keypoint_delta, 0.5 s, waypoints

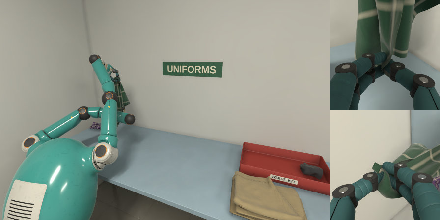R -363 201 1377, 40 64 66, -34 77 -54, 0, tips 0 -8 146, 12 4 148, -12 6 147. L -357 500 1340, -46 25 85, 88 2 47, 0, tips 0 5 146, 12 -5 147, -12 -5 148. Base. Camera 735, -1 32 95, 100 3 0

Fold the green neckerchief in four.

R516510500492498507490505502t500515493i500487494m500489495 L438482455543503513540497522t500483491i500513494m500516492 B500500500
